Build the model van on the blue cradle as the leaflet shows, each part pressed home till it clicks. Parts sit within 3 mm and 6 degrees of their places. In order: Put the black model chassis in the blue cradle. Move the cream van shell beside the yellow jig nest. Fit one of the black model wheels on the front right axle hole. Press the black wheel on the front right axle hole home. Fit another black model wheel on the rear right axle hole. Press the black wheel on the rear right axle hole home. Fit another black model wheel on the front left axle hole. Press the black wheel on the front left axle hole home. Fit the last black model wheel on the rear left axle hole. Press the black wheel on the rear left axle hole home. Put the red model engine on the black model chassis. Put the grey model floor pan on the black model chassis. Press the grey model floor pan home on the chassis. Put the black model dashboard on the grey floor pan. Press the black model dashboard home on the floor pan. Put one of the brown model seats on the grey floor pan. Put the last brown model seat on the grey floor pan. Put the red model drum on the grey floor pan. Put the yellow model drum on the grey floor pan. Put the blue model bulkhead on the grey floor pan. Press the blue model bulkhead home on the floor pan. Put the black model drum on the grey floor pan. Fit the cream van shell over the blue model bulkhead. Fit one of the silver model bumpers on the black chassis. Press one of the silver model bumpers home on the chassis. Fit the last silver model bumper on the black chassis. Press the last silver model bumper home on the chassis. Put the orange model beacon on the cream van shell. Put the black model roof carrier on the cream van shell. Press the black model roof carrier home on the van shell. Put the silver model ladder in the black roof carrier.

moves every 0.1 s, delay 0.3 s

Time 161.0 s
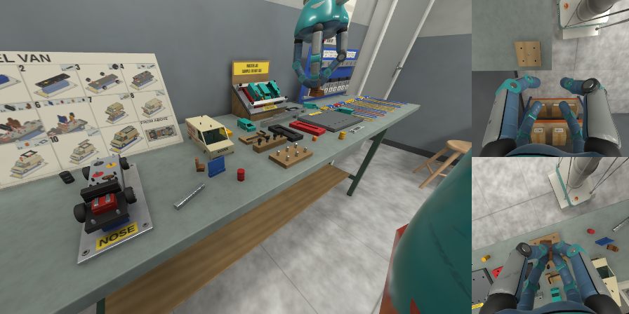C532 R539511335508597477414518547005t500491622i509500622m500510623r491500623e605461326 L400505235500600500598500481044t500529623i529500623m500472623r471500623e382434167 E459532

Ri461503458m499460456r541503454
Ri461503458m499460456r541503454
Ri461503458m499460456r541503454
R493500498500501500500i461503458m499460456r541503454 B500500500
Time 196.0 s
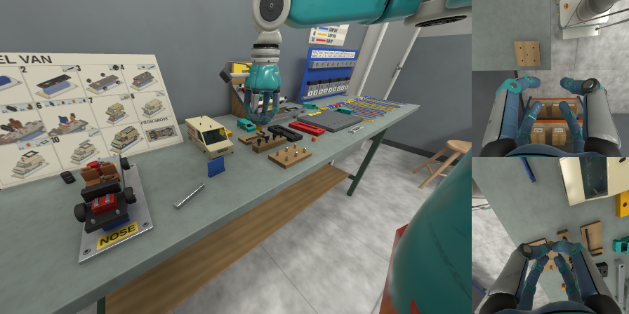C532 R509535346500600499540501592011t500491623i512500623m500516624r488500622e577478340 L401505235500600500598500481044t500529623i529500623m500472623r471500623e382434167 E459532

R441492476500473500500i467502474r530502477
R441492476500475500500i467502474r530502477
R441492475501476501500i467502474m501463470r530502477
R442492476501478501500i467502474r530502477
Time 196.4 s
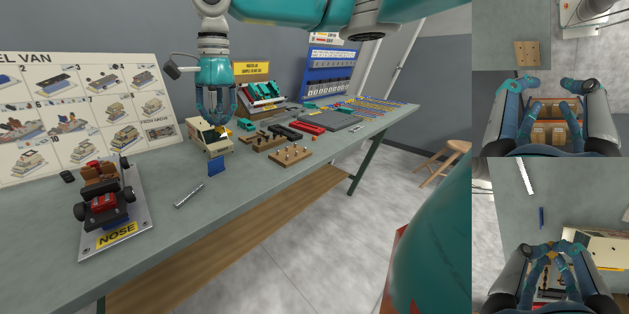C532 R482532336500600499498501600011t500491623i512500623m500516624r488500622e551482342 L400504235500600500598500481044t500529623i529500623m500472623r471500623e382434167 E459532

R444493477500480501500i467502474m501463470r530502477
R445494477500482501500i467502474m501463470r530502477e445492475
R451498479500486501500t500525482i464502469m501460465r534502472e453492474
R459503482500489501500t500527478i462502464m501458460r536502467
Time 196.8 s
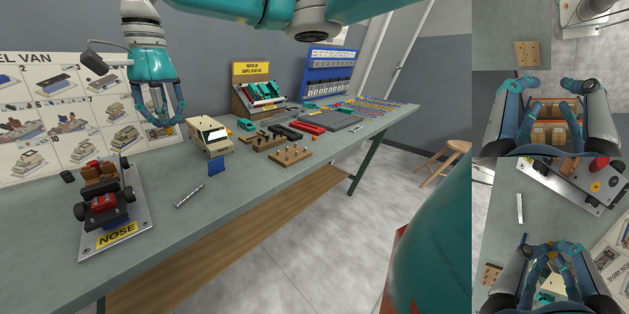C532 R456529326500600499464501593011t500491623i512500623m500516624r488500622e525481336 L400504235500600500598500481044t500529623i529500623m500472623r471500623e382434167 E459532

R472512488500493500500t500530475i460502458m500456454r539502462
R484520494501497500500t500528478i461502463m501457458r537502466
R494522498501499501500t500525481i464503468m501459463r534503471
R499519499t500521485i468503474m501463470r530503477
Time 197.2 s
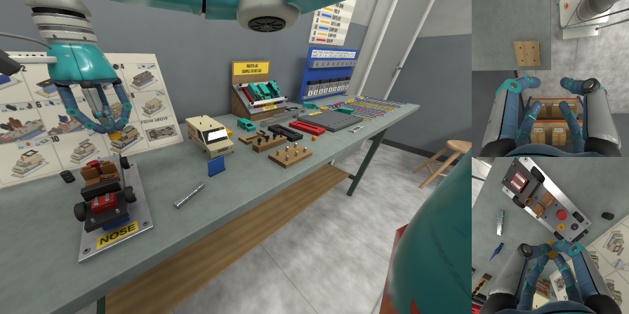C532 R436530318500600499446501584011t500492622i512500623m500516623r488500622e507479325 L401505235500600500598500481044t500529623i529500623m500472623r471500623e382434167 E459532

R501510500i468503474r530503477
Ri468503474m501463469r530503477
Ri468503474m501462469r530503477
Ri468503474m501462469r530503477
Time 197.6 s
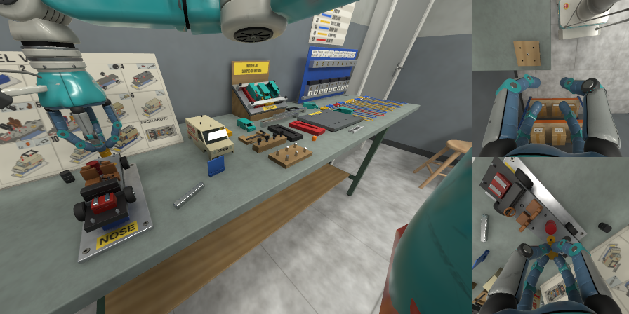C532 R433540318500600499444500583011t500491622i512500623m500516624r488500622e506484323 L401505235500600500598500481044t500529623i529500623m500472623r471500623e382434167 E459532

Ri468503474m501462469r530503477
R502500499502500501500t500521486i468503474m501462469r530503477
R502502498503500502500i468503474m501462469r530503477
R502503499502500502500i468503474m501462469r530503477
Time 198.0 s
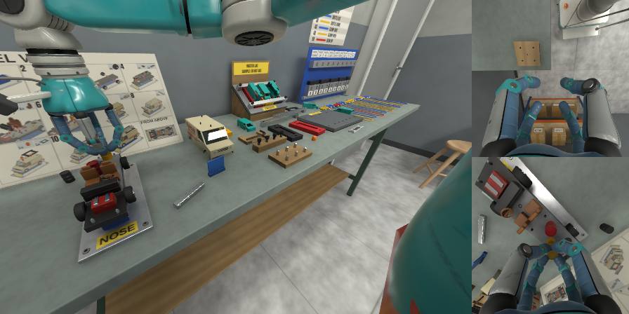C532 R433540318499600499444500583011t500491622i512500623m500516624r488500622e506484323 L400505235500600500598500481044t500529623i529500623m500472623r471500623e382434167 E459532

R501502500i468503474m501462468r530503477
R500502500i468503474m501462468r530504477
R500502499i467503474m501462468r530504477
R501502499i467503474m501462468r530504477
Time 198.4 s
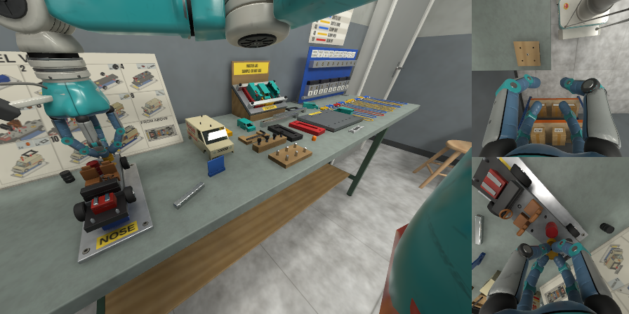C532 R434541318497600502444496583011t500491623i512500623m500516624r488500622e507485324 L400505235500600500598500481044t500529623i529500623m500472623r471500623e382434167 E459532

R501502499i467504474m501462468r530504477
R501502499i467504474m501462468r530504477
R501502499i467504474m501462468r530504477
Ri467504474m501462468r530504478
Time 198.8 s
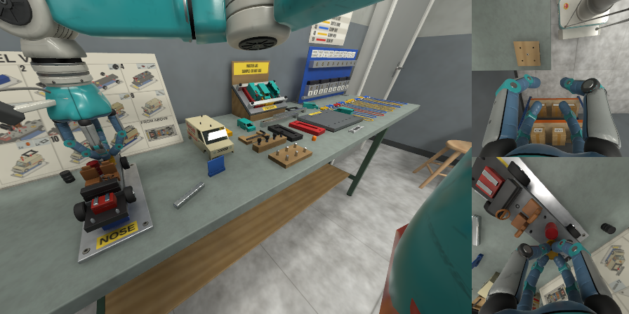C532 R434543318497600502444496583011t500491623i512500623m500516623r488500622e507485324 L400505235500600500598500481044t500529623i529500623m500472623r471500623e382434167 E459532

Ri467504474m501462468r530504478
Ri467504474m501462467r530504477
Ri467504474m501462467r530504477
R501499500i467504474m501462467r530504477
